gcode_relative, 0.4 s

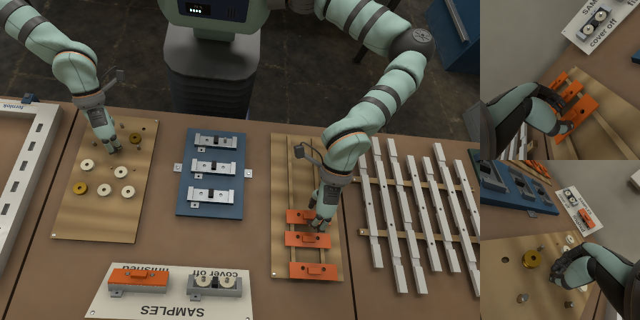R 485 -209 25, 0 0 -100, 92 39 0, 4, tips 13 32 104, 20 48 105, 5 49 105. L 634 281 50, 0 -1 -100, -100 -3 0, 26, tips 12 -20 104, 20 -58 105, 5 -59 106. Camera 816 52 677, -44 8 -90, -5 99 11

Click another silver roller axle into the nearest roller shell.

T1 G91 G1 X0.0 Y0.0 Z0.0 A0.0 B0.0 C0.0 S0.0
T1 M100 (index) 0.0 -0.8 -1.0
T2 G91 G1 X0.0 Y0.0 Z0.0 A0.0 B0.0 C0.0 S26.3
